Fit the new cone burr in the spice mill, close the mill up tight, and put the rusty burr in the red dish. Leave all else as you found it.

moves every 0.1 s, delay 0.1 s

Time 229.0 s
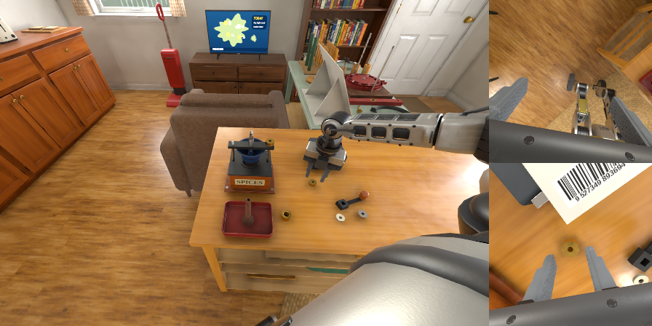C545 R563629353500600500589500454040e604545301 L393535282500600500590500543110e391483210 E473546

hold
R500507500
R500514500
R500516500
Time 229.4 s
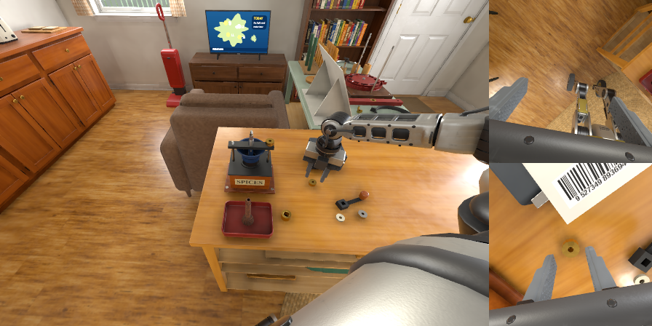C545 R563631353500600500589500454040e603546302 L393535282500600500590500543110e391483210 E473546

R500513500e496502504
R501511500
R500508501
R500505500
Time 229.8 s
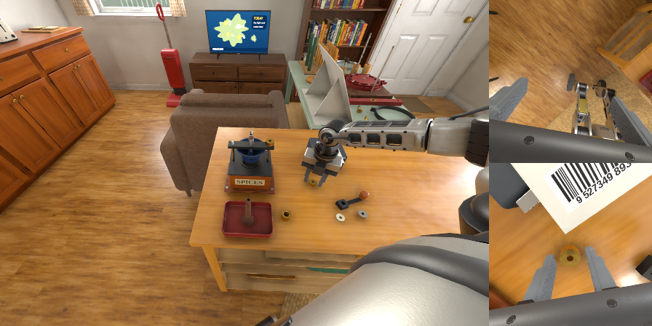C545 R563636353500600500589500454040e602547303 L393535282500600500590500543110e391483210 E473546

hold
hold
R500500500500500500481
hold
hold
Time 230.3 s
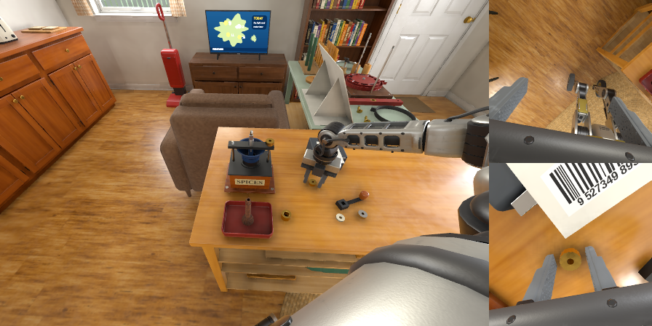C545 R563637353500600500589500454027e602548303 L393535282500600500590500543110e391483210 E473546

hold
hold
R500500500500500500495
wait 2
R500487500500493500500
R500472500500484500500
R500457500500470500500
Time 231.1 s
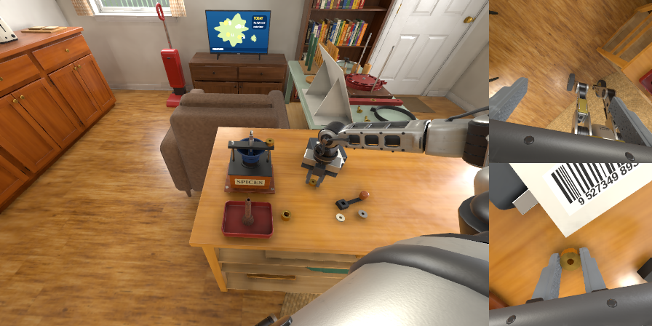C546 R563633353500600500592500461026e603545302 L393535282500600500590500543110e391483210 E473546

R500449499500458500500
R500445500500452500500
R499445500500450500500
R496447501500449500500
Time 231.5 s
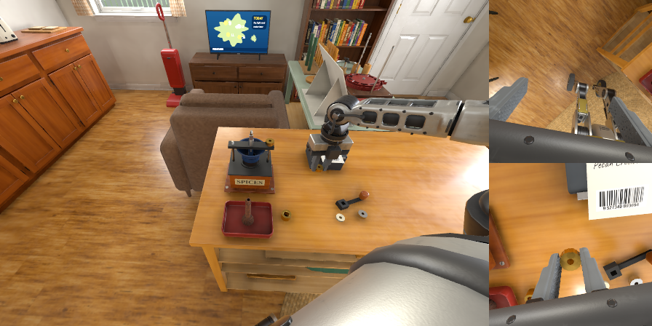C545 R563611353500600501597500522026e608538298 L393535282500600500590500543110e391483210 E473546

R493450501499449499500
R488455501499449499500
R483460502500449500500
R479465503500449500500
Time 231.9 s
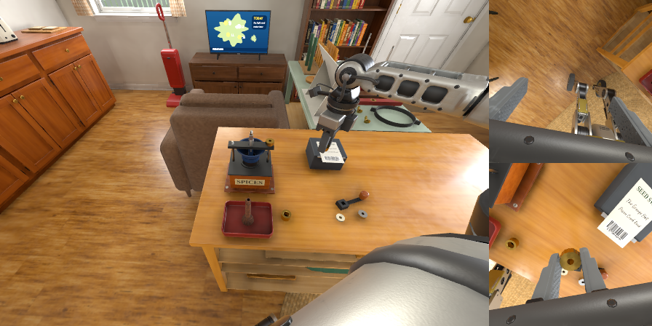C545 R559590354500600500555500584026e606536300 L393535282500600500590500543110e391483210 E473546

R474470503500449500500
R469475504500449500500e480500521
R465479504500449500500e475498524
R460484504500449500500e471500525
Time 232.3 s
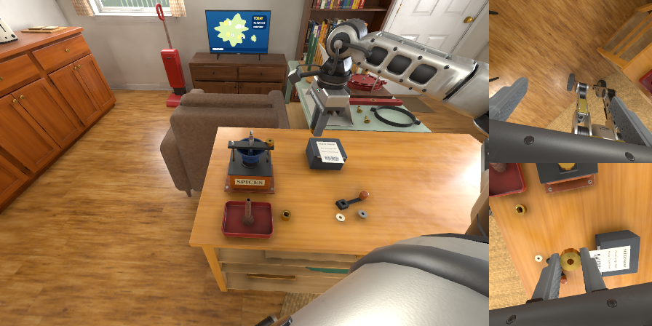C545 R547578355500600500482500598026e598537309 L393535282500600500590500543110e391483210 E473546

R455489505500449500500e466501526
R450493506500449500500e461501526
R447497506500449500500e458501524
R445499506500449500500
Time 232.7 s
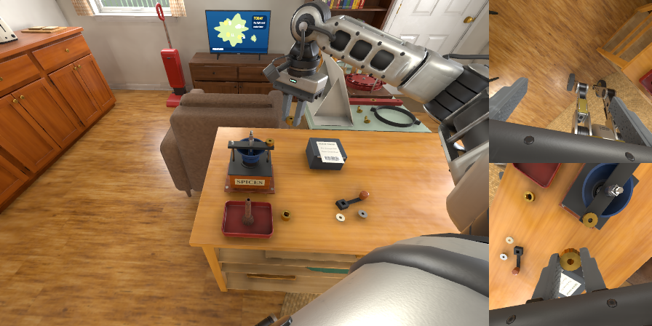C545 R527573358500600500418500558026e582537320 L393535282500600500590500543110e391483210 E473546

R444500506500450500500
R443500506501450501500
R446502506501449501500
R458512505500450500500
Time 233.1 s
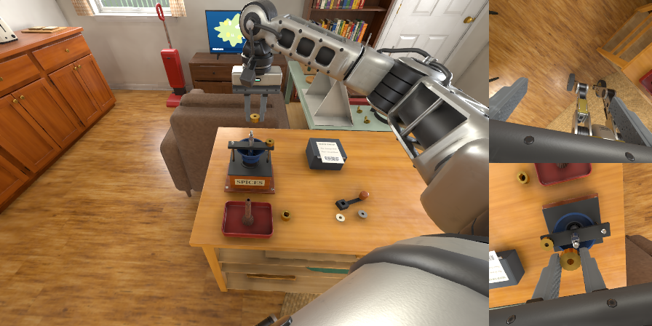C545 R502573361500600500401500486026e561536327 L393535282500600500590500543110e391483210 E473546

R472524503500455500500
R487533502500472501500
R497535501501488501500
R500528500
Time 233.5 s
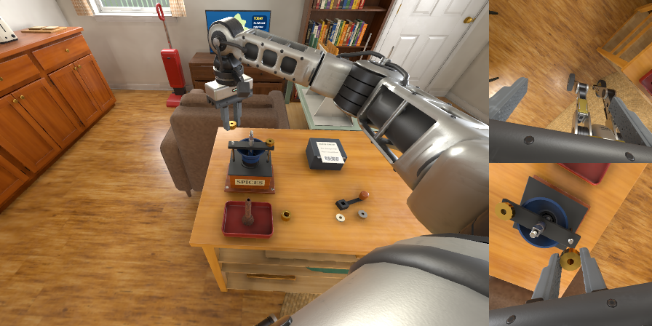C545 R492584362500600500422500437026e555541328 L393535282500600500590500543110e391483210 E473546

R500519499500500500500
R500509500
R501503500
hold
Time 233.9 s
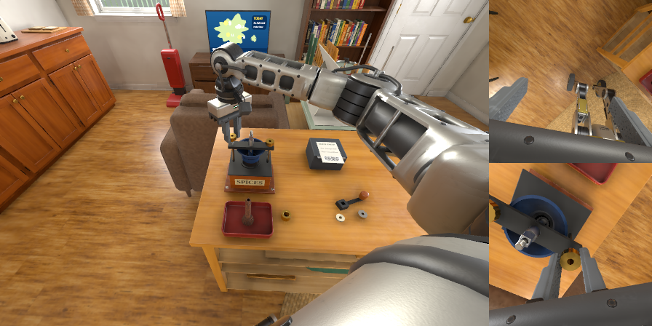C545 R492592362500600500423500437026e555543328 L393535282500600500590500543110e391483210 E473546

hold
hold
R499501500
R499503501
R500505501
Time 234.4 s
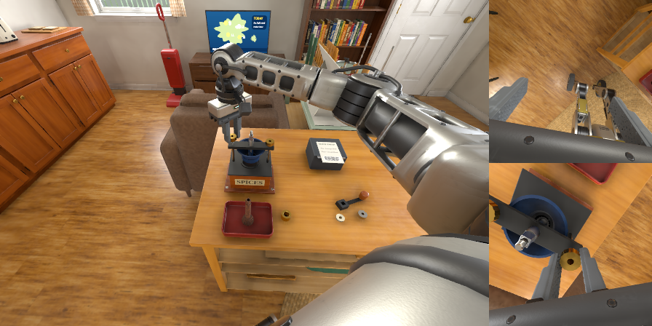C545 R492592362500600500423500437026e555543328 L393535282500600500590500543110e391483210 E473546

R500505500
R500504500
R500504500
hold
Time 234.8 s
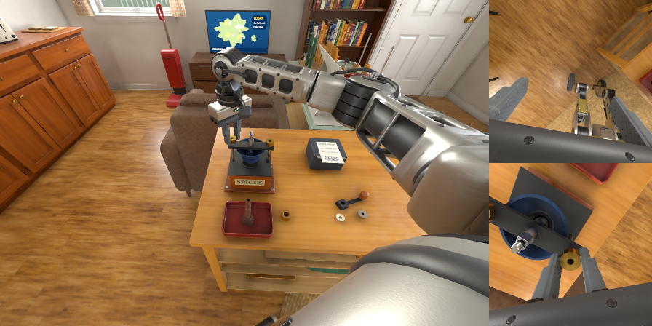C545 R492594362500600500423500437026e555544327 L393535282500600500590500543110e391483210 E473546

R500501500500500500504
hold
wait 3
R500500500500525500500
R500500500500549500500
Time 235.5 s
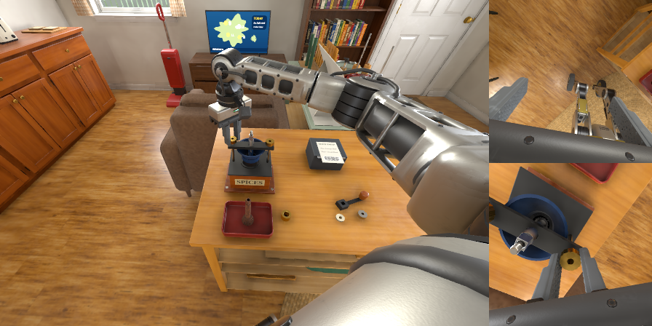C545 R492594362500600500414500448026e555545327 L393535282500600500590500543110e391483210 E473546

R500500500500559500500
R500500500500560500500
R500500500500560500500
R500500500500560500500
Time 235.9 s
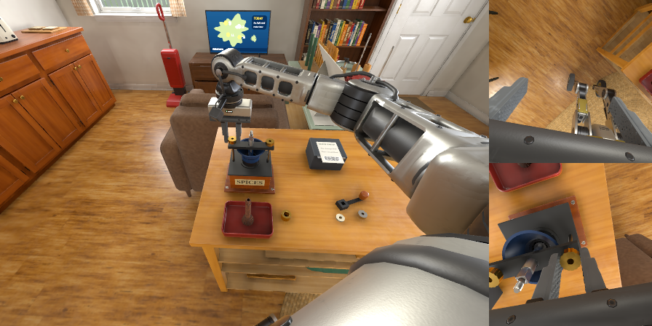C545 R492594362500600500406500534026e555546327 L393535282500600500590500543110e391483210 E473546

R500500500500560500500
R500500500500560500500
R500500500500560500500
R500500500500560500500
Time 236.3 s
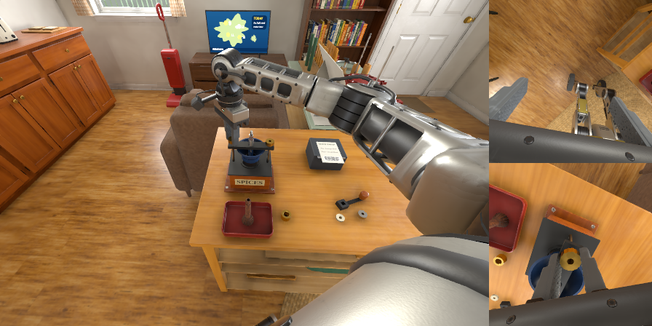C545 R492594362500600500467500595026e554548327 L393535282500600500590500543110e391483210 E473546

R500500500500560500500
R500500500500560500500
R500500500500560500500
R500500500500560500500
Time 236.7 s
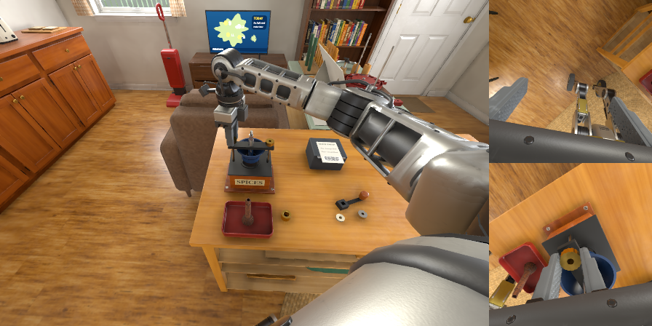C545 R492594362500600500553500585026e554550326 L393535282500600500590500543110e391483210 E473546

R500500500500560500500
R500500500500560500500e497509498
R500500500500560500500
R500500500500560500500
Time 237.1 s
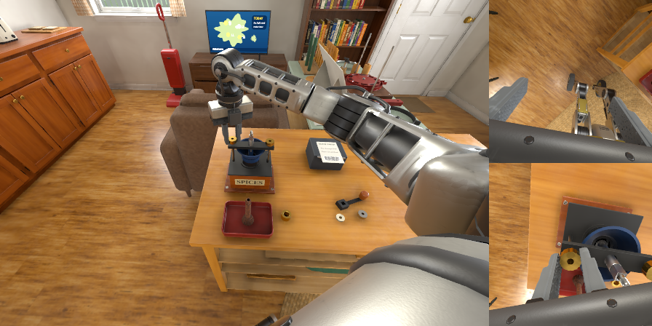C545 R492594362500600500599500511026e552553326 L393535282500600500590500543110e391483210 E473546

R500500500500560500500
R500500500500560500500
R500500500500560500500e500500500
R500499500500560500500
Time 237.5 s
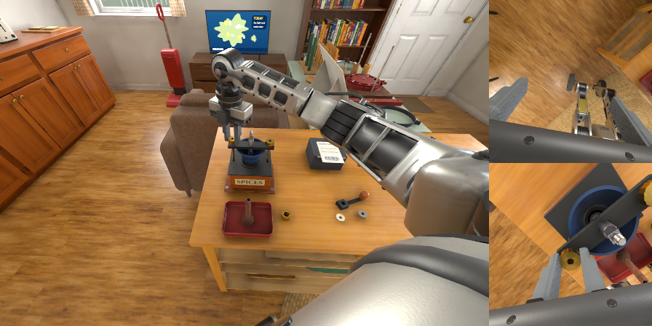C545 R492594362500600500571500429026e552554325 L393535282500600500590500543110e391483210 E473546

R500499500500560500500
R500500500500556500510
R500500500500535500508
R500500500500513500500
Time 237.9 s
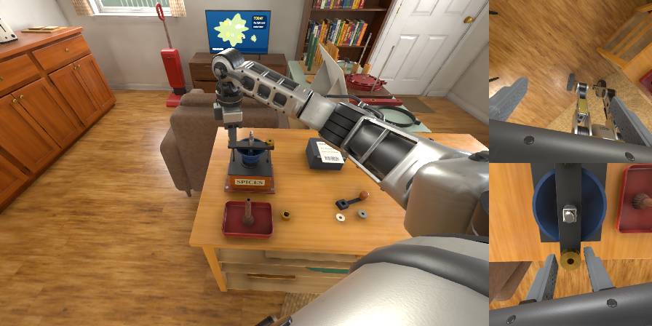C545 R492594362500600500504500400034e551556325 L393535282500600500590500543110e391483210 E473546

hold
R500500500500496500500
R500500500500475500500
R500500500500452500500
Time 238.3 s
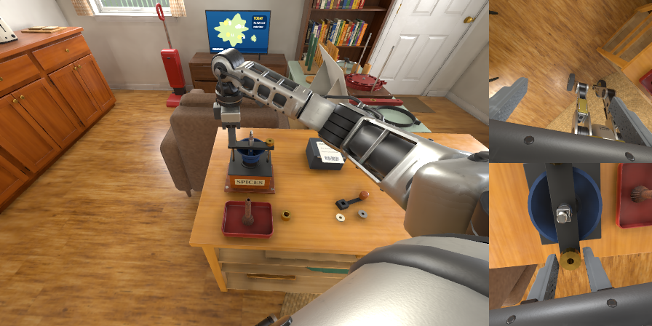C545 R492594362500600500517500402034e551556325 L393535282500600500590500543110e391483210 E473546

R500500500500442500500
R500500500500440500500
R500500500500440500500
R500500500500440500500
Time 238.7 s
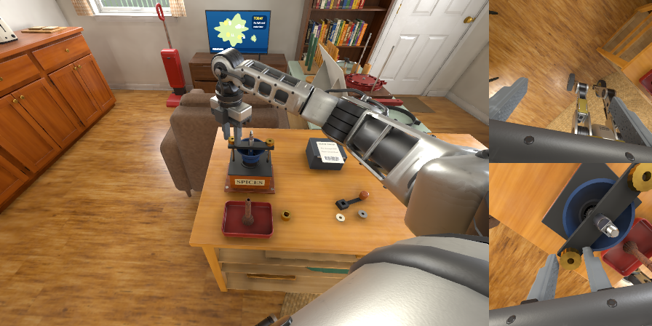C545 R492594362500600500587500451034e552552326 L393535282500600500590500543110e391483210 E473546

R500499500500440500500
R500500500500440500500
R500500500500440500500
R500500500500441500500
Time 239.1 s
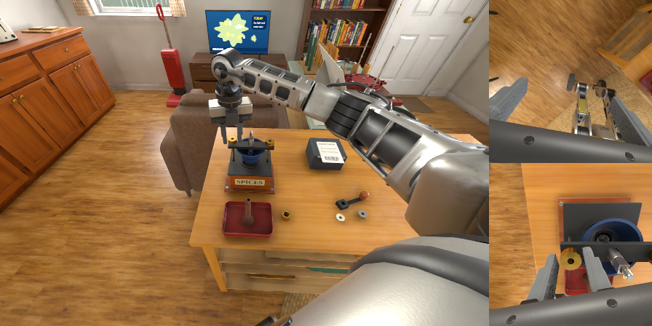C545 R492594362500600500593500537034e553549326 L393535282500600500590500543110e391483210 E473546

R500500500500441500500
R500500500500440500500
R500500500500440500500
R500500500500440500500
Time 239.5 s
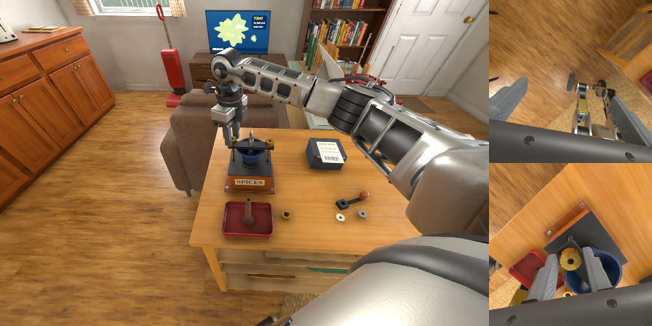C545 R492594362500600500529500596034e554547327 L393535282500600500590500543110e391483210 E473546

R500500500500440500500
R500500500500440500500
R500500500499440500500
R500500500499440500500
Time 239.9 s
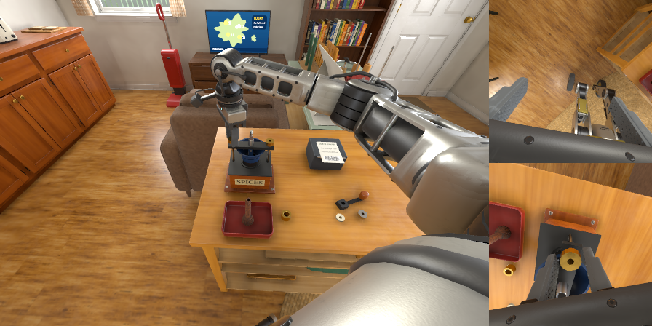C545 R492594362500600500444500583034e555545327 L393535282500600500590500543110e391483210 E473546

R500500500500440500500
R500500500500440500500
R500500500500440500500
R500500500500440500500
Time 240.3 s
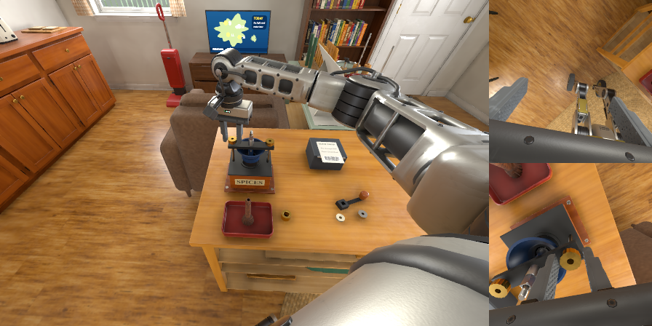C545 R492594362500600500400500507034e555544328 L393535282500600500590500543110e391483210 E473546

R500500500500440500500
R500499500500444500487
R500500500500465500500
R500500500500487500500
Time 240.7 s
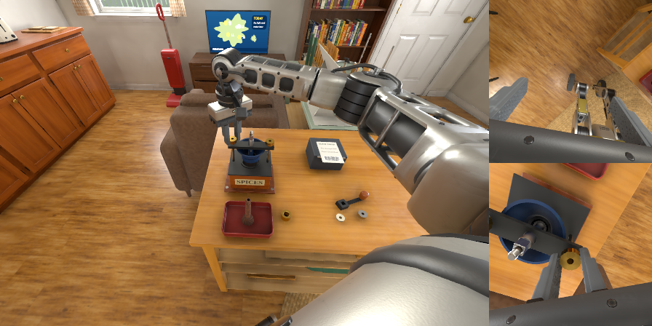C545 R492594362500600500422500438026e555542328 L393535282500600500590500543110e391483210 E473546

hold
R500500500500504500500
R500500500500525500500
R500500500500548500500
